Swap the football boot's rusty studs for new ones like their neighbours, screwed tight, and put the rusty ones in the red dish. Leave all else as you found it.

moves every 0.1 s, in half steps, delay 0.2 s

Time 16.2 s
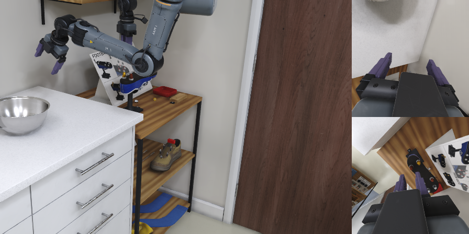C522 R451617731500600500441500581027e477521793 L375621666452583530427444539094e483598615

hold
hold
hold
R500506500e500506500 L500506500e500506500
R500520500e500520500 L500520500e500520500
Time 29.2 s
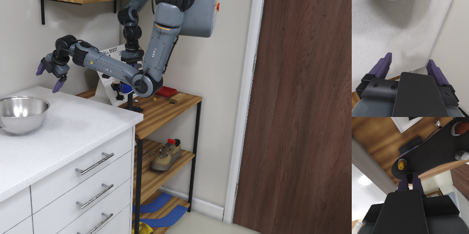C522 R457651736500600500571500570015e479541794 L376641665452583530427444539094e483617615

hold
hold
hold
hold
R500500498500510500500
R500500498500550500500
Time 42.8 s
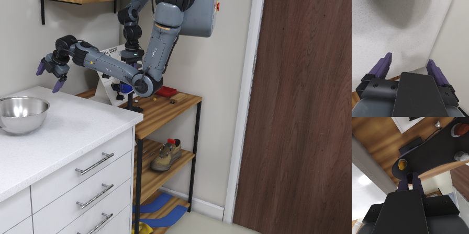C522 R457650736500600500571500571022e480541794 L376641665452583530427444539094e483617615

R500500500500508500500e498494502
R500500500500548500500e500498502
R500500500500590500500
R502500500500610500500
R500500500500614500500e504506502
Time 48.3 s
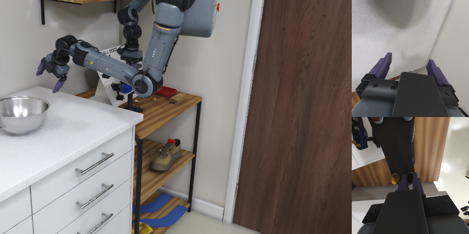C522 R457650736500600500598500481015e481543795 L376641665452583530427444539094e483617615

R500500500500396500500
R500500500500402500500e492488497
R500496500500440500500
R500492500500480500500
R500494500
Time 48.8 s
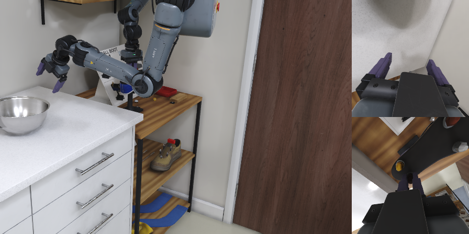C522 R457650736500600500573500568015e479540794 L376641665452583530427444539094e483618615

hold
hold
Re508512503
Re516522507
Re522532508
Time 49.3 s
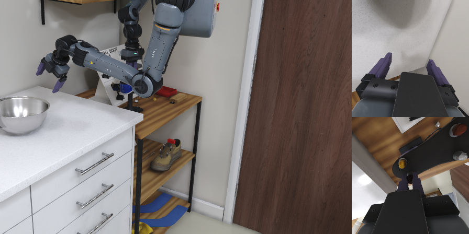C522 R457649736500600500571500571015e480541794 L376641665452583530427444539094e483617615

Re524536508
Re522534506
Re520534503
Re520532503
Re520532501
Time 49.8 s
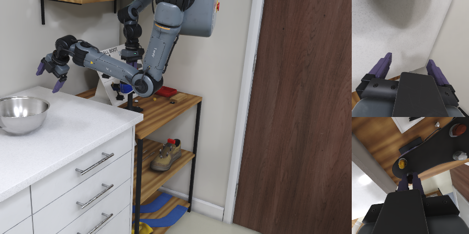C522 R457649736500600500571500571015e486550796 L376641665452583530427444539094e483617615

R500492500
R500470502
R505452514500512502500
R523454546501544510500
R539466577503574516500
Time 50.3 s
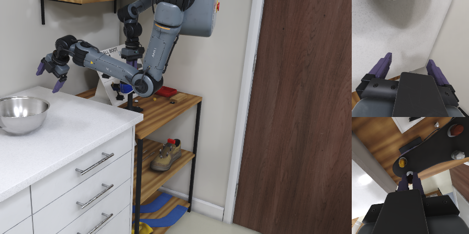C522 R457644736499600500572500570015e491551798 L376641665452583530427444539094e483617615

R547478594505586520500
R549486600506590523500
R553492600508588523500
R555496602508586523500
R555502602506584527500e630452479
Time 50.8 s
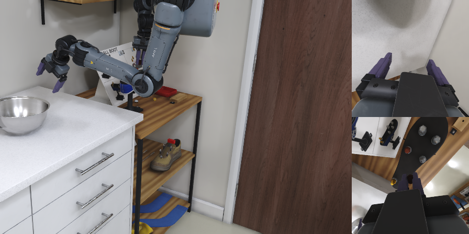C522 R468637759485598510599515505015e526540805 L376641665452583530427444539094e483617615

R555510600504584530500e625454469
R553522596500584534500e607456462
R549532594493584538500e589464460
R546544591489582543500e567478467
R544556585487580545500e537498481
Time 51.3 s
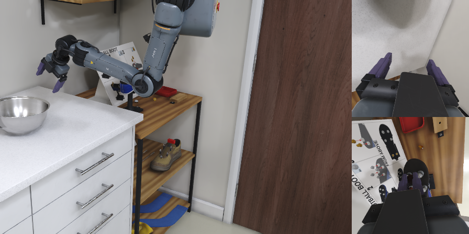C522 R483640787475592529564538433015e556528797 L376641665452583530427444539094e483617615

R542568579485580547500e496510504
R537576573483580547500e440514532
R531582566483580545500e396530547
R528588562483578547500e387554544
R526592554481574547500e398582529
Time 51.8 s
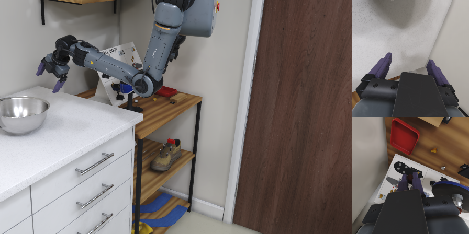C522 R495657810465584540480535409015e549531800 L376641665452583530427444539094e483617615

R523584544483566543500e417586514
R516566531487550535500e444574502
R509546521490534523500e468554498
R508526507493516510500e488528497
hold
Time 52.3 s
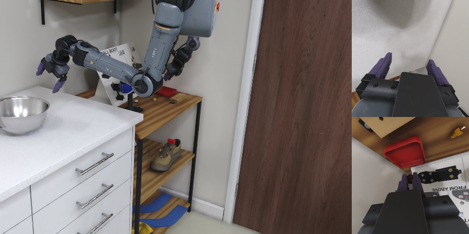C522 R501678823461577551423503436015e531550803 L376641665452583530427444539094e483617615

R498502498500500500500
R496502498
hold
hold
R495514510
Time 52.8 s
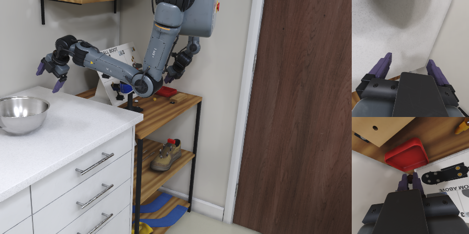C522 R501680824461576551421500439015e530551803 L376641665452583530427444539094e483617615

R490530521500502500500
R486538527
R488540525
R495538518
R497534508500502500500
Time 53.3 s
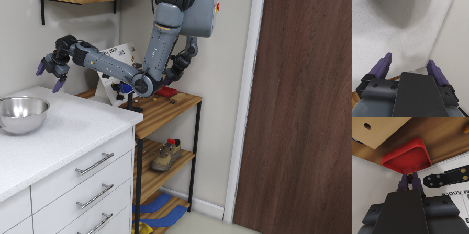C522 R499686828461576551420500440015e526558802 L376641665452583530427444539094e483617615

R500532502
R500528500500500500512
R500516500
hold
hold
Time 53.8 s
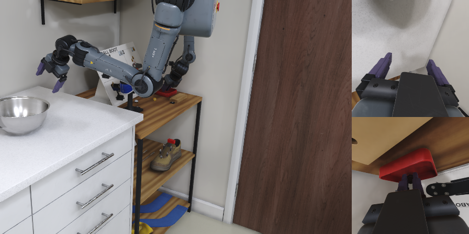C522 R498695830461576552420500440015e523565800 L376641665452583530427444539094e483617615

hold
hold
hold
hold
hold
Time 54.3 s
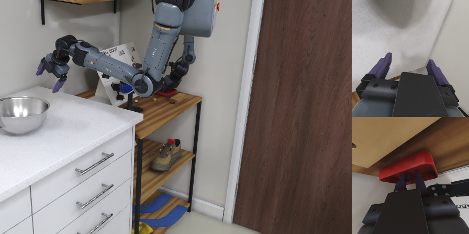C522 R498695830461576552420500440027e523565800 L376641665452583530427444539094e483617615

R502476498500500500516
R503454492500496500500
R496452478498476498500
R487462457498454498500
R480478442498440498500
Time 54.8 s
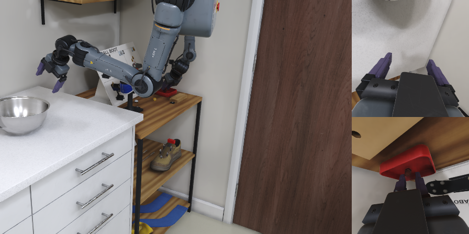C522 R498689829460577550422500437027e526558802 L376641665452583530427444539094e483617615

R476492438498434498500
R476498440496432496500
R480500444494432494500e512492501
R483502453494432496500
R489502461494432500500
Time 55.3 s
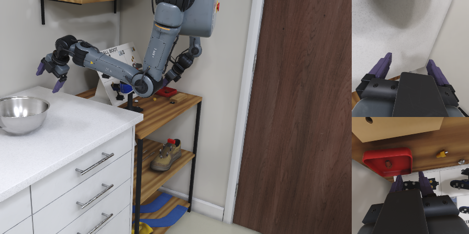C522 R493684813442580519470500405043e529554803 L376641665452583530427444539094e483617615

R487500463496432504500
R489500461498432506500
R489502459499436508500
R487506459499444508500
R488520467500462506500
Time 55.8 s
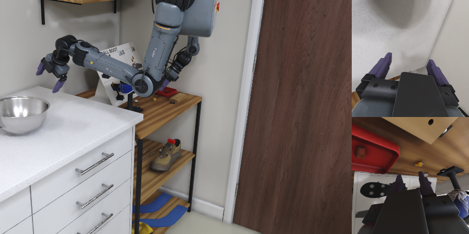C522 R490685802442578478533498406043e528556802 L376641665452583530427444539094e483617615

R489530483502482502500
R495522492500494500500
hold
hold
hold
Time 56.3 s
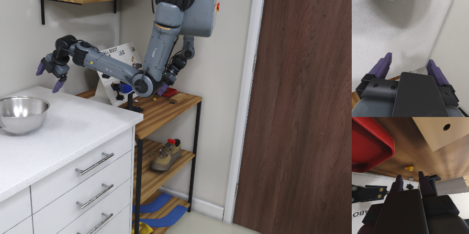C522 R487689796446576464555499417043e524562801 L376641665452583530427444539094e483617615

hold
R494512498
R488524495502502500500
R489526491
R491522491
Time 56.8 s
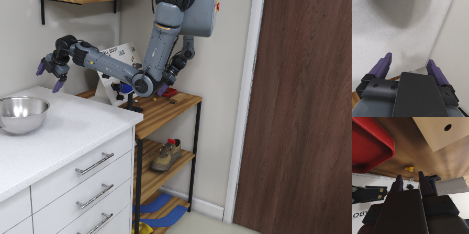C522 R486691796446577465555500416043e523564800 L376641665452583530427444539094e483617615

R490520495
R490518495
R494510496
hold
hold
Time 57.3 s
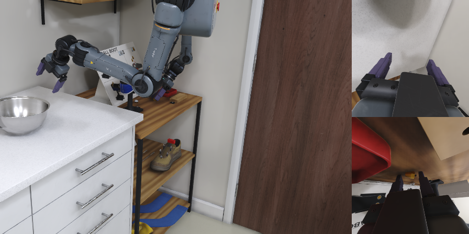C522 R484697794446577465554500416043e522569798 L376641665452583530427444539094e483617615

R500500500500500500460
R500500500500500500460
R500500500500500500460
hold
R500500500500500500468
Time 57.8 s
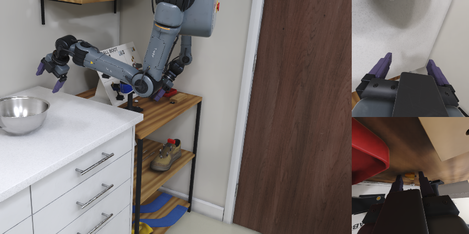C522 R484697794446577465554500416031e522569798 L376641665452583530427444539094e483617615

hold
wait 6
R504482498500506500500
R509464493498518498500
R517466487496540498500
R522480477494560498500
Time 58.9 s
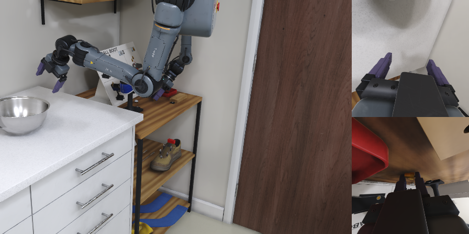C522 R484694793445577468551500414026e523564800 L376641665452583530427444539094e483617615

R526488470490570499500
R522490472490572499500e510508497
R516492471488574499500e502512496
R508496467488574499500
R507502464492572497500
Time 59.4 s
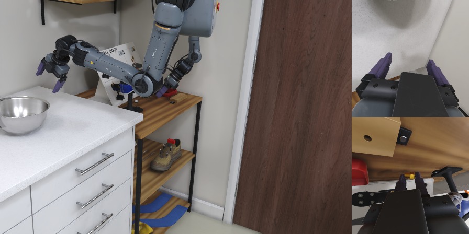C522 R490689787436577498494492401026e528563800 L376641665452583530427444539094e483617615

R501504464496570496500
R491508461504566494500
R483512461511562491500
R479514462513554491500
R478514468515544493500e465568461
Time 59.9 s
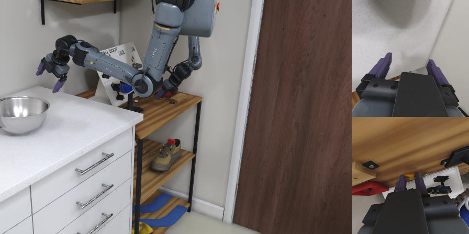C522 R490690777450579535433490426026e526575796 L376641665452583530427444539094e483617615

R483516479512530495500
R489518487508516497500
R496520496504508498500
R500522500502502500513
R500514500500500500500
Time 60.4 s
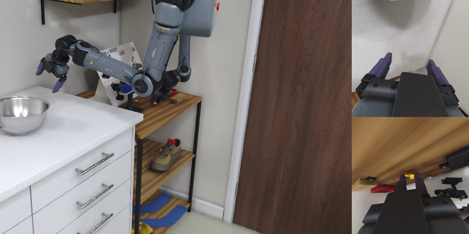C522 R486694770467576556414500450026e520587788 L376641665452583530427444539094e483617615

hold
hold
hold
hold
hold
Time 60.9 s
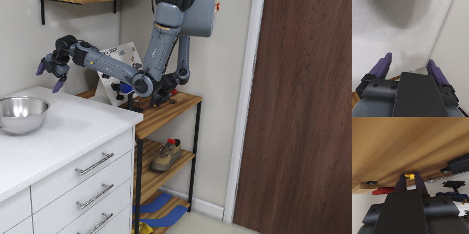C522 R486697770468576556413500450026e520588787 L376641665452583530427444539094e483617615

hold
hold
hold
R502476498500498500493
R504454496498490498500
R504464498494470498500
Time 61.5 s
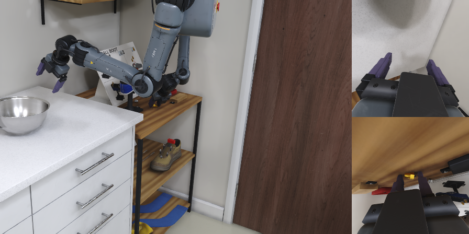C522 R486695770467576556414500450039e520587788 L376641665452583530427444539094e483617615

R504486498488448497500
R508498499488436499500
R508502499492434503500
R508504497493432510500
R508504499497432514500
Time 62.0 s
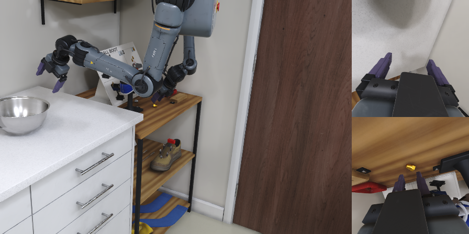C522 R488690769448580530445496416032e524575796 L376641665452583530427444539094e483617615

R510502501501436518500
R508500499504438524500
R508500499506440529500
R510500499508446529500
R506498500508460527500e517530481
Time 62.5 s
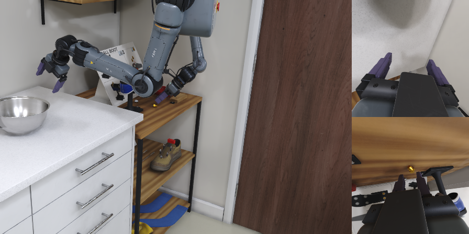C522 R490691769427568493504494400032e526575795 L376641665452583530427444539094e483617615

R504498498505474520500
R504500500503486510500
hold
hold
hold
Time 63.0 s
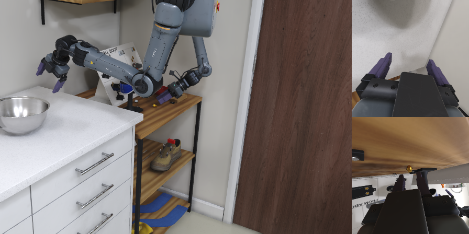C522 R491690769421557478527501404032e529580792 L376641665452583530427444539094e483617615

R492508497498510500500
R482516495498518500500
R478518492500514500500
R480518497500508500500
R484518499
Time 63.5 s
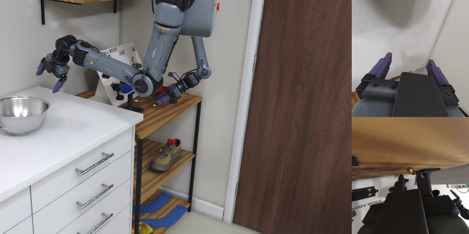C522 R488693768419557485518500402032e529583790 L376641665452583530427444539094e483617615

R486516497
R490510497
hold
R500500500500500500468
hold
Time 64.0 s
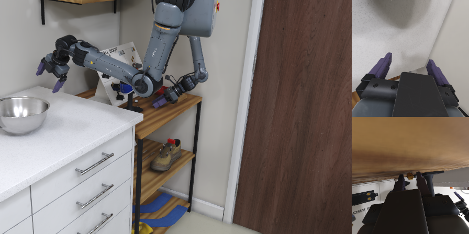C522 R485696768419557486517500401032e528586788 L376641665452583530427444539094e483617615

hold
hold
hold
hold
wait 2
R508484503
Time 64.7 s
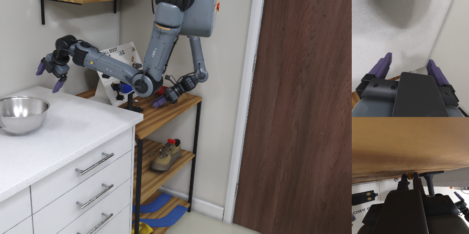C522 R485696768419557486517499401017e528586788 L376641665452583530427444539094e483617615

R518468503
R526466506
R528474504
R518486501
hold
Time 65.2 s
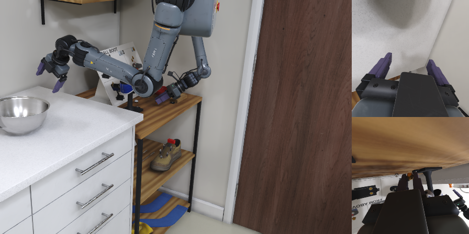C522 R490690769419557486517500401017e530581792 L376641665452583530427444539094e483617615

hold
hold
R503482488484512497500
R506462472465524491500
R509444459445536486500
R510430447431546483500
